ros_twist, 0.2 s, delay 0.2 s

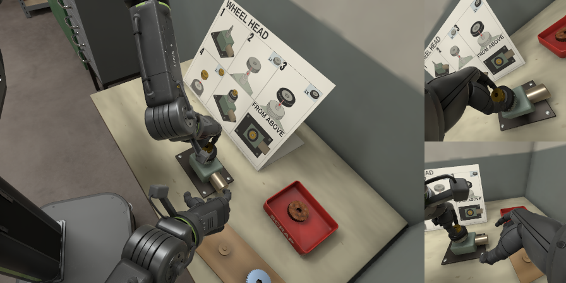R 465 -170 943, 9 70 -71, 99 -13 0, 45, tips 12 -1 105, 13 79 105, 5 36 62, -9 34 55, -18 33 50. L 499 -40 913, 0 -1 -100, -85 -53 0, 16, tips 12 -20 105, 12 -60 106, 5 -36 62, -8 -33 55, -18 -33 50. Base. Camera 374 -377 1458, 21 53 -82, 96 -25 9

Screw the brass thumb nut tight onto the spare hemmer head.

right_twist: {linear: {x: 0.000, y: 0.002, z: 0.000}, angular: {x: 0.00, y: 0.00, z: 0.00}}
right_gripper: {position: 0.045}
right_thumb: {thumb_x: 0.000, thumb_y: 0.000, thumb_z: 0.000}
right_index: {index_x: 0.000, index_y: 0.000, index_z: 0.000}
right_middle: {middle_x: 0.000, middle_y: 0.000, middle_z: 0.000}
right_ring: {ring_x: 0.000, ring_y: 0.000, ring_z: 0.000}
right_little: {little_x: 0.000, little_y: 0.000, little_z: 0.000}
left_twist: {linear: {x: -0.003, y: 0.000, z: 0.001}, angular: {x: -0.01, y: 0.00, z: -2.07}}
left_gripper: {position: 0.000}
left_thumb: {thumb_x: 0.000, thumb_y: -0.010, thumb_z: -0.003}
left_index: {index_x: 0.003, index_y: 0.008, index_z: -0.003}
left_middle: {middle_x: 0.000, middle_y: 0.000, middle_z: -0.009}
left_ring: {ring_x: 0.000, ring_y: 0.000, ring_z: -0.007}
left_little: {little_x: 0.005, little_y: 0.000, little_z: -0.005}
cmd_vel: {linear: {x: 0.000, y: 0.000}, angular: {z: 0.00}}
